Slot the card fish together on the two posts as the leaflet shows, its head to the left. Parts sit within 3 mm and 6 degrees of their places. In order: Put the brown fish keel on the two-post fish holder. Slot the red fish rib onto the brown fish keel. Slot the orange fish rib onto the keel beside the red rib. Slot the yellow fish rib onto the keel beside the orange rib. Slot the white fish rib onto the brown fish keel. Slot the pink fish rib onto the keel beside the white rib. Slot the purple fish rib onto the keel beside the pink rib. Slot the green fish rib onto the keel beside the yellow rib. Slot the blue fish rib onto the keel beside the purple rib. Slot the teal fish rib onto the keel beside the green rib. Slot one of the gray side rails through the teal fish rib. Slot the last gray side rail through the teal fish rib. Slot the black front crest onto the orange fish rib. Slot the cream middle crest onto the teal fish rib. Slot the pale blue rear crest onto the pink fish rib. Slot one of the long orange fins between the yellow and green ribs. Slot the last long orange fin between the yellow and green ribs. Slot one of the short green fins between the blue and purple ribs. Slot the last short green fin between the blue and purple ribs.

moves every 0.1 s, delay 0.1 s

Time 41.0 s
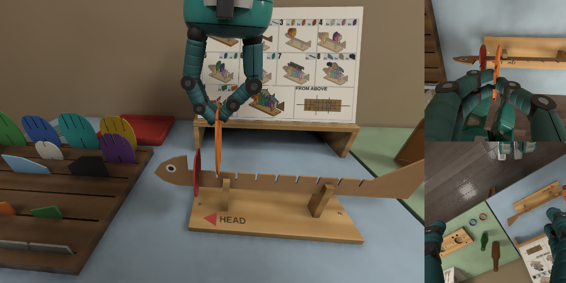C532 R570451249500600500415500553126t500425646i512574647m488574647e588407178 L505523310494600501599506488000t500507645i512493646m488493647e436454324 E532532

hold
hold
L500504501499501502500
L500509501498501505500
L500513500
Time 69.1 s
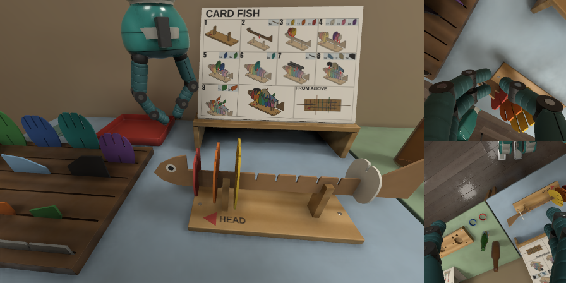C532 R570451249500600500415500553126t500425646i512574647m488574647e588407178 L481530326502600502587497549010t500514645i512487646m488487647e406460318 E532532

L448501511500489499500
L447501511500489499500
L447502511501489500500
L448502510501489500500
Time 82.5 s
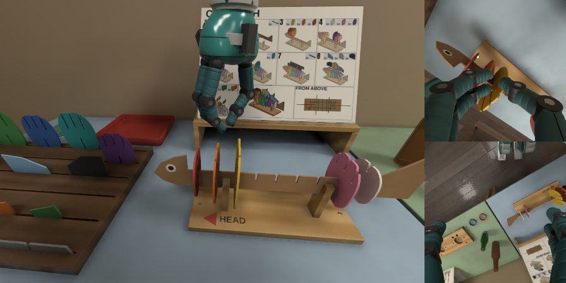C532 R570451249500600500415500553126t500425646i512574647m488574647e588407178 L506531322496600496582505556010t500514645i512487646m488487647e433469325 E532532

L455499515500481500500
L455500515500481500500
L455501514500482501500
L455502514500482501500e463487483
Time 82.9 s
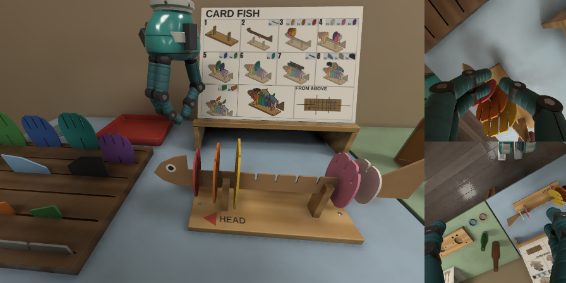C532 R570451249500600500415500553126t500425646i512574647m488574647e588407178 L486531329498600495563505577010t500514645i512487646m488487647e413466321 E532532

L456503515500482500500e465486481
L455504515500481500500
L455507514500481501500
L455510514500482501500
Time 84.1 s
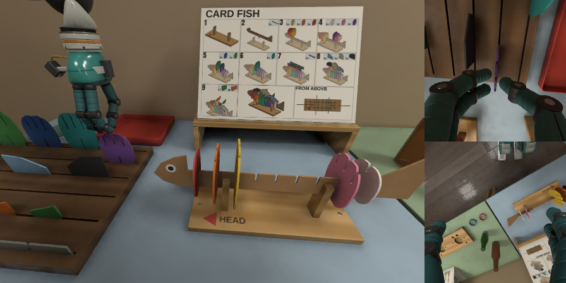C532 R570451249500600500415500553126t500425646i512574647m488574647e588407178 L443545343500600494508506600010t500514645i512487646m488487647e387459305 E532532

hold
hold
L502508500
L503515499501500500500
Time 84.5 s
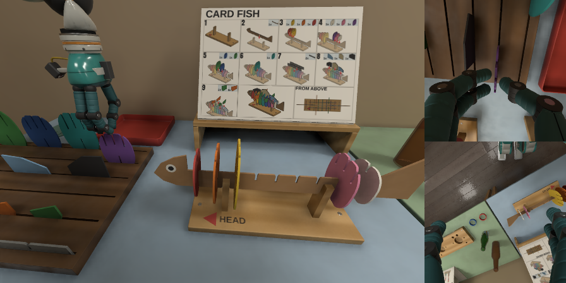C532 R570451249500600500415500553126t500425646i512574647m488574647e588407178 L443546343500600494508506600010t500514645i512487646m488487647e387460305 E532532

L502514499
L501509500
L500505500
hold
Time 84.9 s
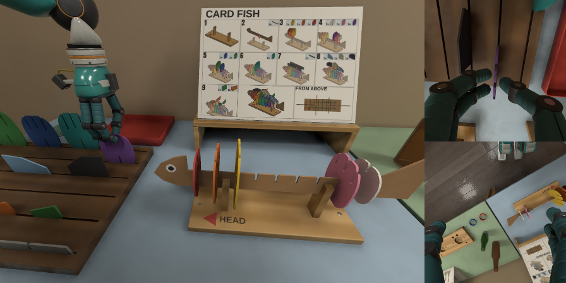C532 R570451249500600500415500553126t500425646i512574647m488574647e588407178 L444550342500600495508505600010t500514645i512487646m488487647e388462306 E532532

hold
Lt500496500i500504500m500505499
Lt500495500m500506499
Li500504500m500506500
Lt500495500i500505500m500505500
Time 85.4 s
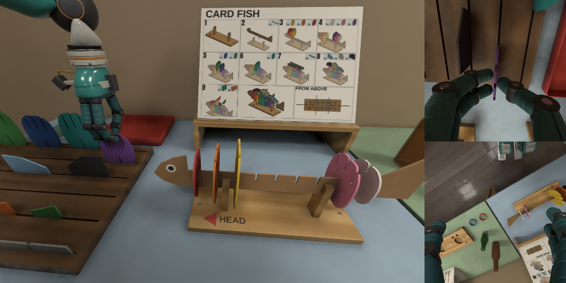C532 R570451249500600500415500553126t500425646i512574647m488574647e588407178 L444551342500600495508505600003t500510645i512490646m488491646e388462306 E532532

Lt500495500i500505500m500505500
Lt500499500i500502500m500501500
L500498500t500494497i500504498m500505498
L500489500t500489494i500508496m500509496
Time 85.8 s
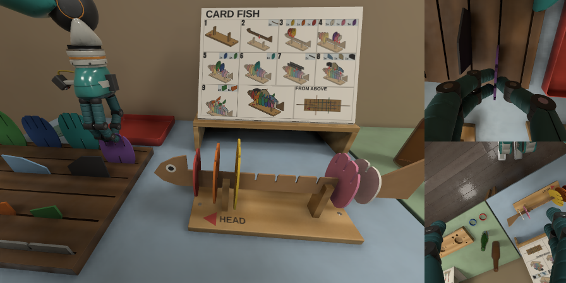C532 R570451249500600500415500553126t500425646i512574647m488574647e588407178 L444550342500600495508505600000t500509646i512492647m488492647e388462306 E532532

L500477500t500485492i500511495m500512494
L500464500i500510495
L501455500500501500500t500485493i500511495m500513494
L507450499500503500500
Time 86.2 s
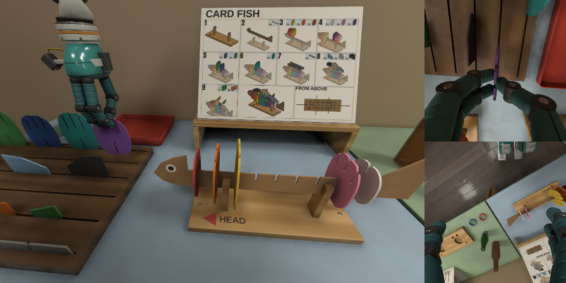C532 R570451249500600500415500553126t500425646i512574647m488574647e588407178 L444535342500600496508504600000t500508645i512493646m488493647e386456303 E532532

L514452496499506501500
L525460492499512501500
L535469488500516500500e517497514
L541477486500518500500
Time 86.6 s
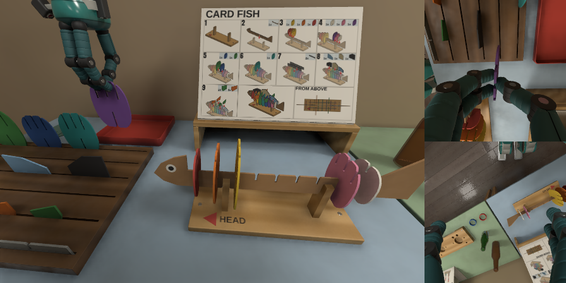C532 R570451249500600500415500553126t500425646i512574647m488574647e588407178 L452519340499600495521505598000t500508645i512493646m488493647e388453304 E532532

L542483486499519500500
L542488486499519500500
L541491486500518500500
L541494486500518500500
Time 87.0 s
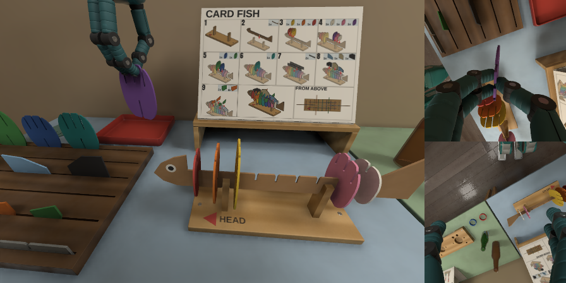C532 R570451249500600500415500553126t500425646i512574647m488574647e588407178 L471512333497600495548505588000t500508645i512493646m488493647e399455313 E532532

L542495486500518500500
L542496486500518500500
L542497486500519500500
L542498486500519499500e540501511
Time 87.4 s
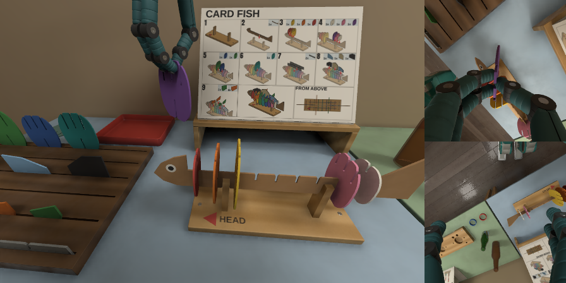C532 R570451249500600500415500553126t500425646i512574647m488574647e588407178 L489510327496600497570506571000t500508645i512493646m488493647e415458321 E532532

L541499486500518499500
L541500486500518500500
L541500486500519500500
L542500486500519499500
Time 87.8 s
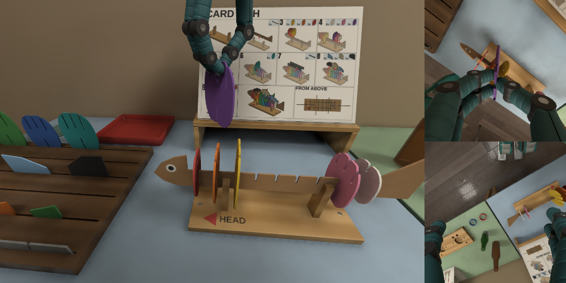C532 R570451249500600500415500553126t500425646i512574647m488574647e588407178 L508509321495600498588506548000t500508645i512493646m488493647e434459325 E532532

L542500486500518500500
L541500486500518500500
L541500486500518499500
L541500486500518499500
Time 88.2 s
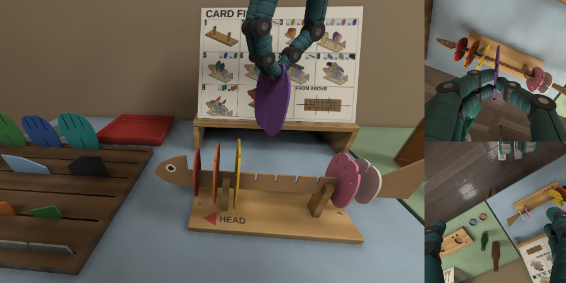C532 R570451249500600500415500553126t500425646i512574647m488574647e588407178 L528509313494600499598506518000t500508645i512493646m488493647e458460323 E532532

L541502486500519500500
L539512486500518500500
L535522488500515499500
L521527493500509499500
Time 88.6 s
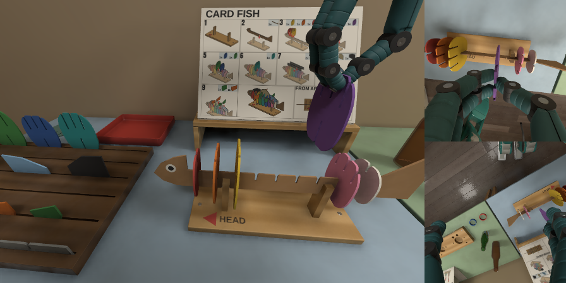C532 R570451249500600500415500553126t500425646i512574647m488574647e588407178 L545514307494600500599506492000t500508645i512493646m488493647e475463318 E532532

L507528497
L501522500500501499500
L500513500
L500506500
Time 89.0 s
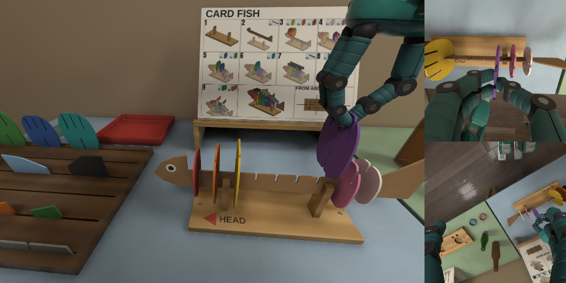C532 R570451249500600500415500553126t500425646i512574647m488574647e588407178 L547524307494600500599506488000t500508645i512493646m488493647e477468317 E532532

hold
hold
hold
L499505499501500501500
L499510498501500502500
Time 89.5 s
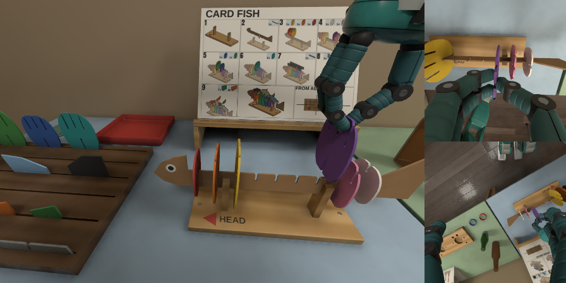C532 R570451249500600500415500553126t500425646i512574647m488574647e588407178 L547524307494600501599506488000t500508645i512493646m488493647e477468317 E532532

L500514498
L500515500
L500518500
L500520500
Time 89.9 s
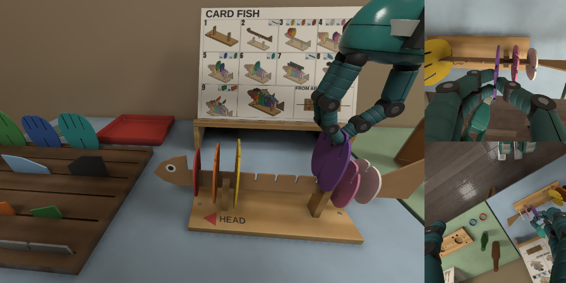C532 R570451249500600500415500553126t500425646i512574647m488574647e588407178 L547530306492600501599508488000t500508645i512493646m488493647e477471317 E532532

L500517500
L500514500
L500511500
L500509500
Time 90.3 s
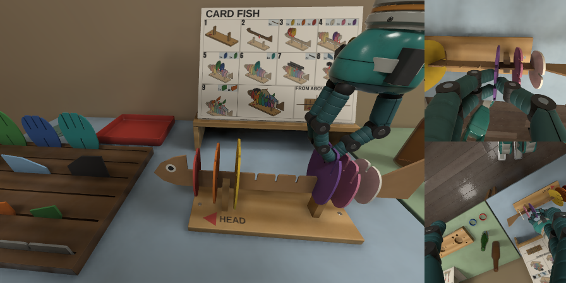C532 R570451249500600500415500553126t500425646i512574647m488574647e588407178 L547537306493600501599508488000t500508645i512493646m488493647e478475316 E532532

L500506500
hold
hold
Lt500489495i500509496m500509496
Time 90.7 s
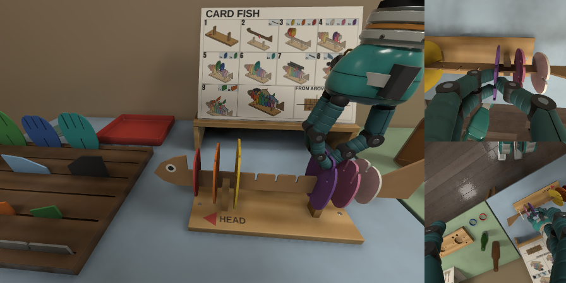C532 R570451249500600500415500553126t500425646i512574647m488574647e588407178 L547540306493600501599508488000t500508645i512493646m488493647e478476316 E532532

Lt500496499i500503499m500503499
Lt500501500i500499500m500499500
Lt500502500i500498500m500498500
Lt500503500i500497500m500497500
Lt500504500i500496500m500496500
hold
Lm500497500
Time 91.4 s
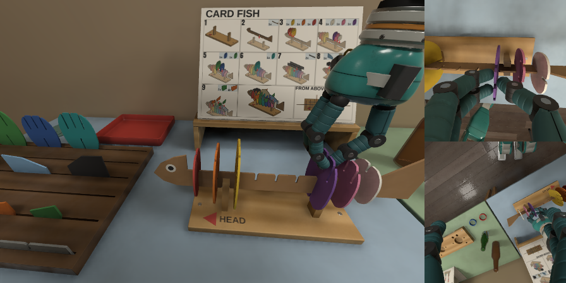C532 R570451249500600500415500553126t500425646i512574647m488574647e588407178 L547540306493600501599508488006t500512646i512489647m488489647e478476316 E532532

hold
Lt500501500
hold
L500499500
L500498500
L500496500
